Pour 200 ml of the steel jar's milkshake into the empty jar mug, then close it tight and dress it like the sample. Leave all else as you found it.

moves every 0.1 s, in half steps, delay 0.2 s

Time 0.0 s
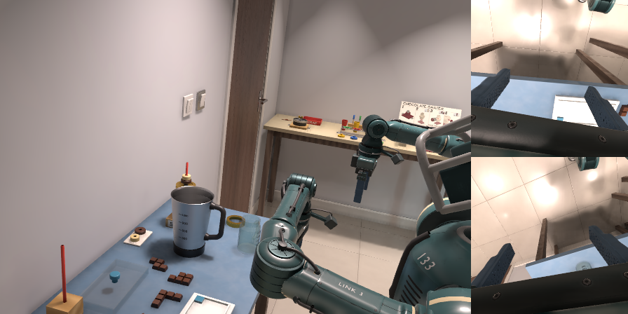C519 R608622540500600500457500410110e681581534 L549650477501600500457500410110e528603404

hold
R500496500 L500496500
R500484500e500484500 L500484500e500484500
R500466500e500466500 L500466500e500466500
R500452500e500454500 L500452500e500454500
R500446500e500450498 L500446500e500452500
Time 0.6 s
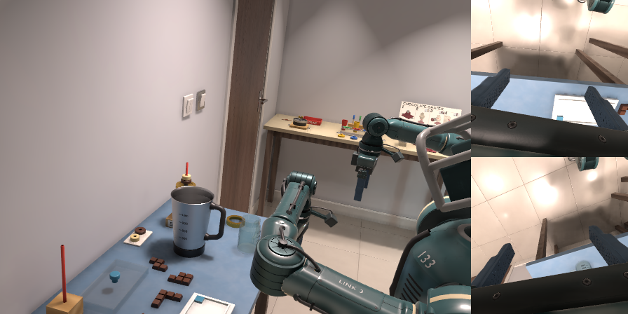C519 R608619540500600500457500409110e681579534 L549647477501600500457500410110e528602404

R500450500e500452498 L500450500e500452500
R500456500e500458500 L500456500e500456500
R500460500e500460500 L500460500e500460500
R500460500e500460500 L500460500e500460500
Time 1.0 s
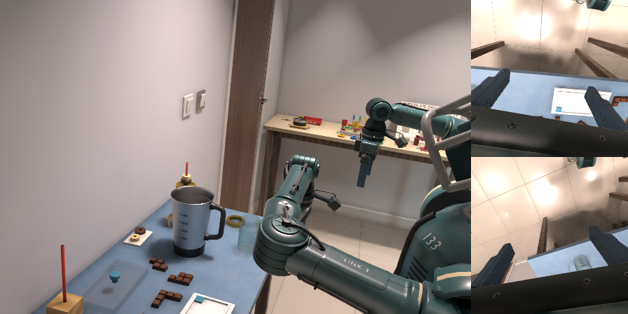C519 R608608540500600500458500409110e681569534 L549636477501600500457500410110e528592404

R500462500e500460500 L500462500e500460500
R500470500e500464502 L500468500e500464500
R500484500e503478504 L500484500e498476500
hold
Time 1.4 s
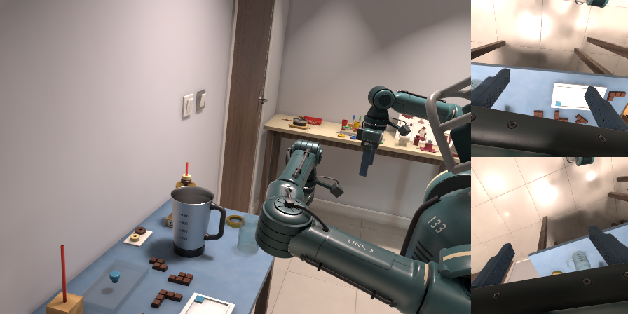C519 R608600540500600500457500409110e681560534 L549628477501600500457500410110e528583404

hold
hold
hold
L500498500
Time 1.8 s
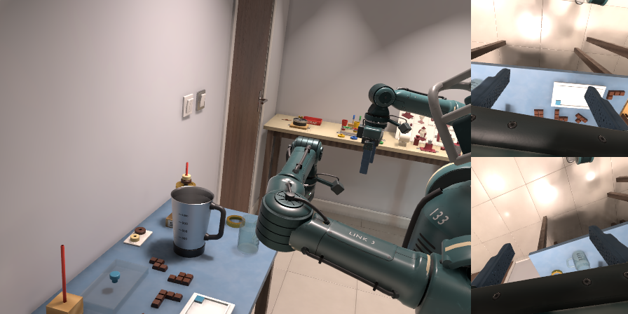C519 R608599540500600500457500409110e681558534 L549627477501600500457500410110e528580404

B500499500
B502497500
B503494501
B504490502
B506487502
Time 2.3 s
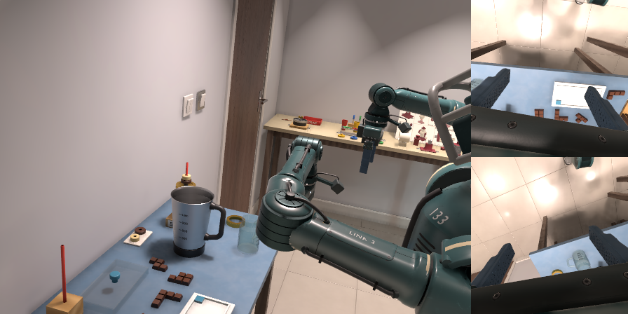C519 R608599541500600500457500409110e681557535 L549627477501600500457501410110e528580405

B508484502
B509481503
B509479503
B511477504
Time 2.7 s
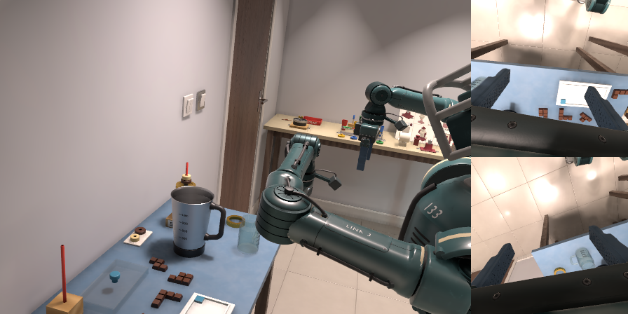C519 R607599548500600500458500409110e681557541 L548627483501600500458501409110e528580410

B512474504
B513472504
B514469504
B515467505
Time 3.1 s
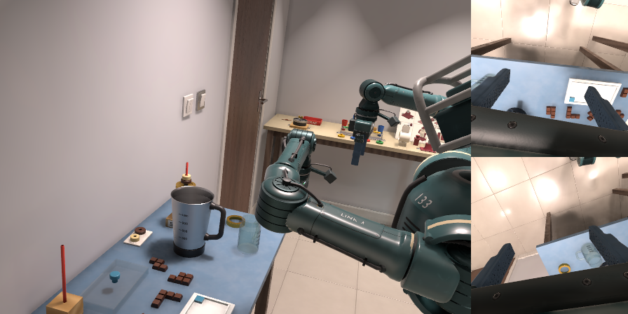C519 R605599559500600500459500409110e679557552 L548627494501600500459501409110e528580420

B516466506
B517465506
B517463505
B518462505
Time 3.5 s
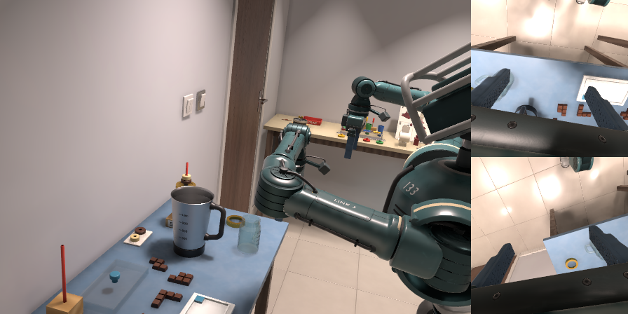C519 R603599574500600500461500408110e678557568 L547627508501600500460500408110e528580433

B518461506
B518461506
B518460506
B519460506
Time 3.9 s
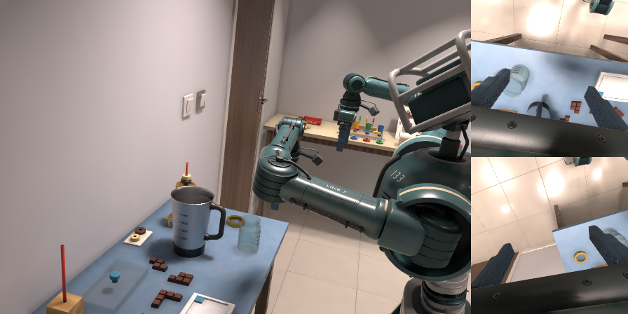C519 R601599592500600500462500407110e675557587 L545627525501600500462500408110e528580450

B519460506
B519461506
B518462506
B517462506
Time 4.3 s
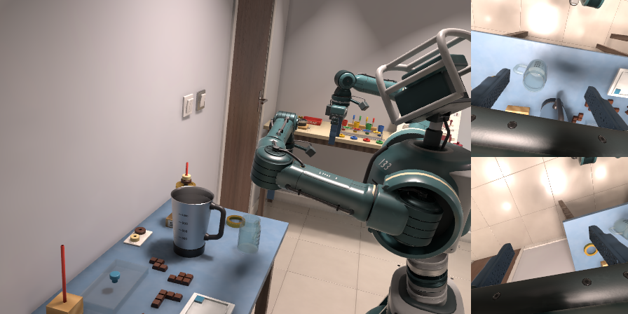C519 R598599610500600500464500407110e672557607 L543627543501600500463500407110e527580467

B517463506
B517464505
B516466505
B515468505
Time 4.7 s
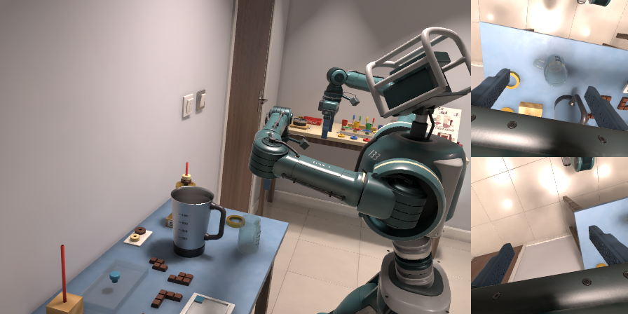C519 R594599628500600500465500406110e669557625 L541627559501600500465500406110e527580483

B514470505
B513472504
B512474504
B511477503
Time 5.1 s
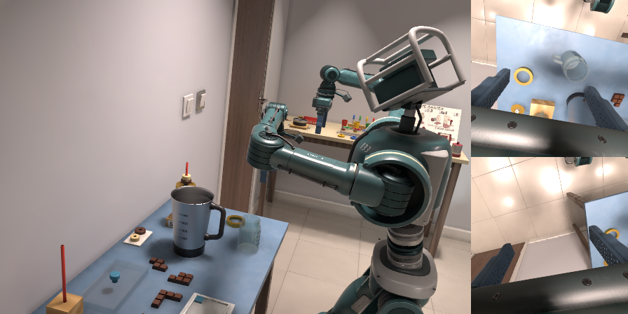C519 R591599642500600500467500406110e665557641 L539627572501600500466500406110e526580497

B510479503
B508482503
B507485502
B505488502
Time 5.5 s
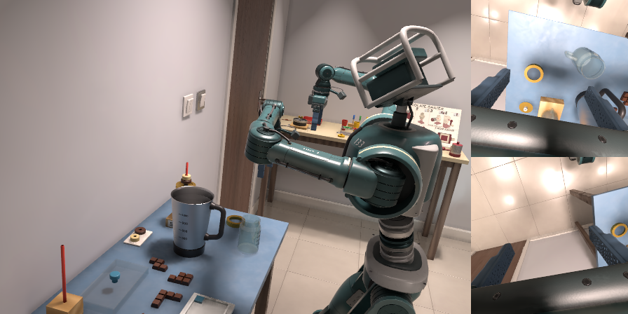C519 R589599652500600500468500405110e663557653 L537627582501600500467500406110e525580507

B504490501
B503494501
B502497500
hold
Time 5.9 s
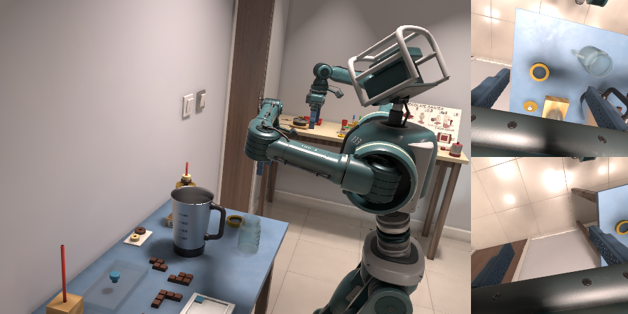C519 R588599658500600500468500405110e662557659 L537627587501600500468500405110e524580513

hold
hold
hold
R498502500 L500498500500502500500
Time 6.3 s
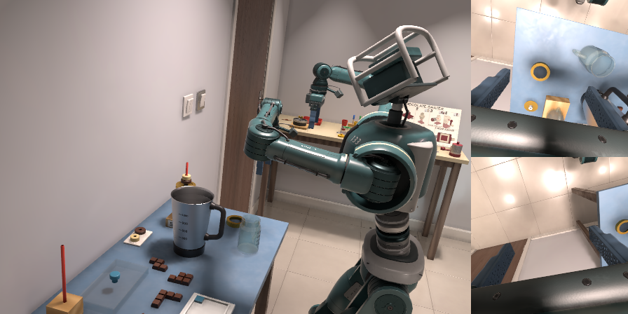C519 R588599658500600500468500405110e662557660 L537627588501600500468500405110e524580514

R492514501496498503500 L498492498500510502500
R484532503493494507493 L497482494501520506494
R470558505490488514500 L492468489502536510500
R460578501487484519490 L489456484502550512494
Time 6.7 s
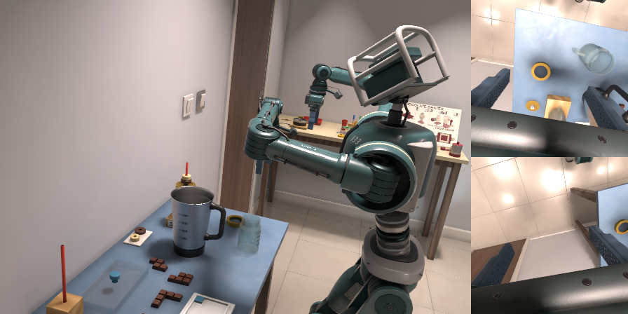C519 R587601658498600499469498405110e661558661 L536626587500600500463500407109e524580513

R448592493483480521500 L483452475499560516500
R442596484484476523494 L480454467497564519495
R440594472486474523500 L477458461495566519500
R440588460488474524495 L476462456493566517495e496474452
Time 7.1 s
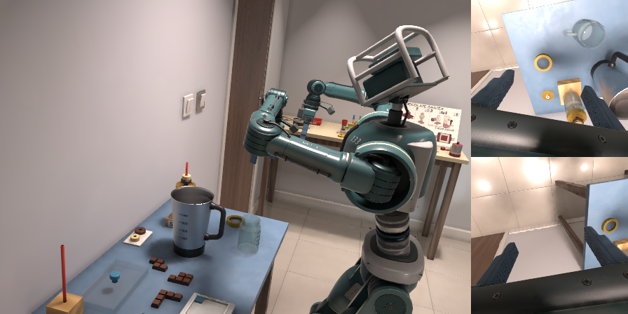C519 R577618658486598487483485403093e660572666 L533616583490599503431495428095e524575510

R438584448490472524500 L473470452491566520500
R439578440492470524494 L473476450489566520494
R441572431492470524500 L473484448487566521500
R444566423492468524496 L470490446485564521495
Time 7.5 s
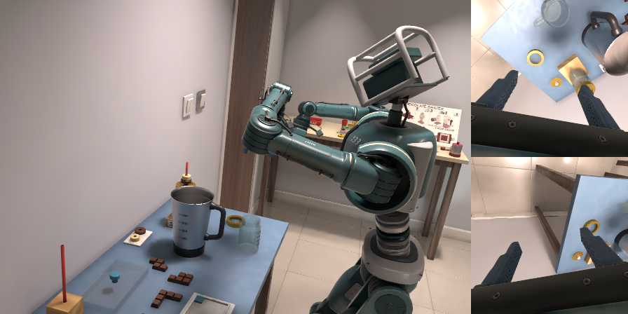C519 R564637649473593475507475403082e655587670 L528609574478597507407481469084e522570499

R446558414494468525500 L470496444483564521500
R449550407494468525495 L470502444481562522495
R454544401494466525500 L470510446480562524500
R460538397496466525495 L470514446478562524495e507504434
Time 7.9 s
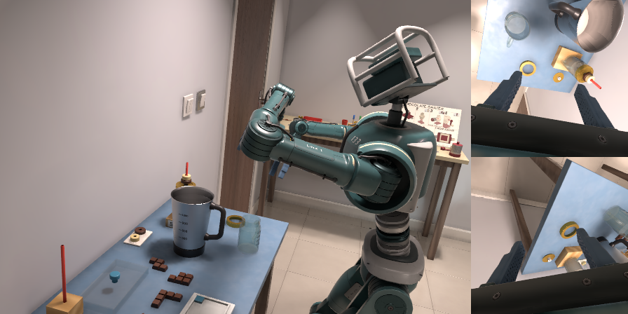C519 R552651632464586463534474409072e645608670 L521607562466594511408465518074e521570486

R465532394496466525500 L473520448476560525500
R472526389497464527495 L475526450474560525495
R480522386495464527500 L476532454472558525500
R486518387497464527496 L474536458470556526494
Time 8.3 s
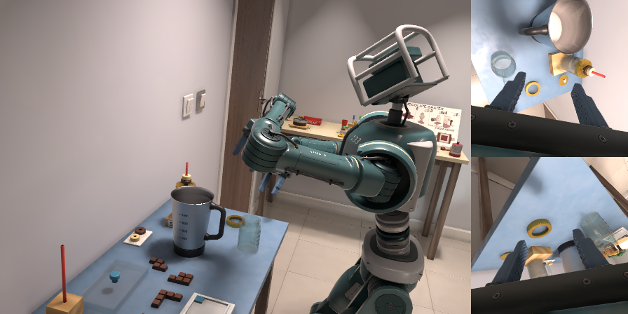C519 R543659610461577450560481423062e635625664 L515611551455588514434456561064e522572472

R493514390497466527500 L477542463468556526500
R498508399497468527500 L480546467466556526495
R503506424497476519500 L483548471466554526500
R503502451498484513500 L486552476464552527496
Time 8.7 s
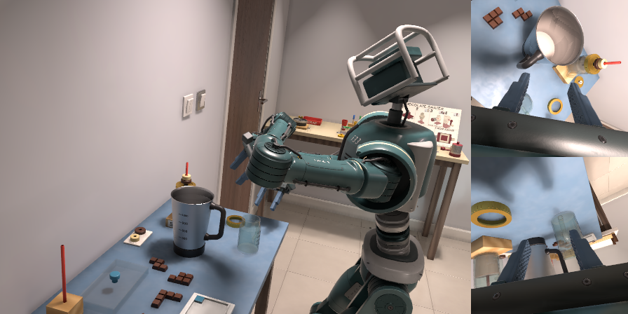C519 R540663586461568438581494442058e627637656 L510619542445581517475464590053e525576460

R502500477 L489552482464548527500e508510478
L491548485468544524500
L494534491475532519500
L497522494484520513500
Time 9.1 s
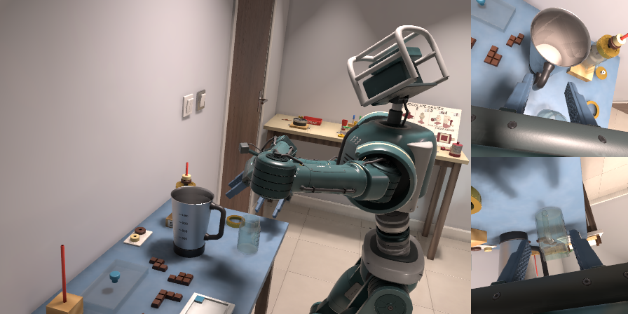C519 R540664577462564434587500450058e624642652 L507630537436574520517488598048e527580453

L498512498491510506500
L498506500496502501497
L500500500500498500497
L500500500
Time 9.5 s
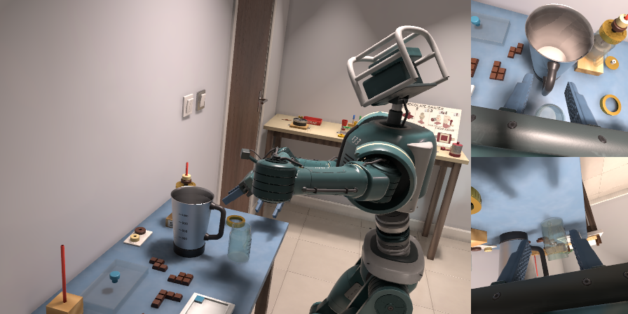C519 R540664577462564434587500450058e624642652 L506634536433571521530500595048e528582452

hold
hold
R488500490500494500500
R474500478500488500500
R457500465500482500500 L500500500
